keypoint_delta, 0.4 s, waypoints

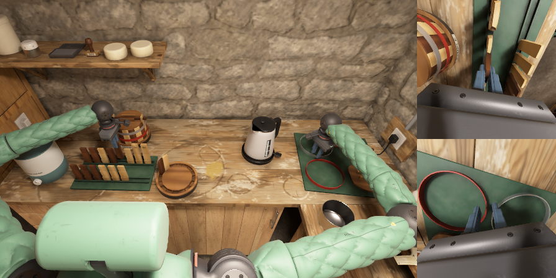R 557 891 803, 0 100 0, -36 0 93, 26. L -456 816 796, 0 100 0, -13 0 -99, 8. Base. Camera 1873, 0 70 71, 100 0 0

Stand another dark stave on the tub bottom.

R500500499 L522396499488500515511500485 B500500500
